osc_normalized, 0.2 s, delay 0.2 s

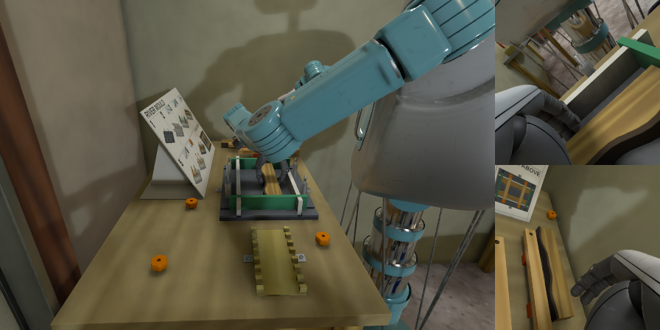R 456 -275 142, 2 0 -100, 97 -26 1, 57, tips 15 11 124, 22 82 126, 4 83 126. L 373 47 38, -1 0 -100, 86 50 0, 41, tips 16 -18 124, 21 -74 126, 4 -74 125. Base. Camera 95 752 431, 42 -81 -41, -89 -46 2

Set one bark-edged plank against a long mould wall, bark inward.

[0.000, 0.000, 0.000, 0.000, 0.000, 0.000, -0.19, 0.000, 0.000, 0.000, 0.000, 0.000, 0.000, 0.000, 0.000, 0.000, 0.002, 0.008, 0.108, 0.000, 0.000, 0.000, -0.09, 0.001, 0.051, 0.001, 0.000, -0.061, 0.001, 0.000, -0.038, 0.000, 0.000, 0.000, 0.000]
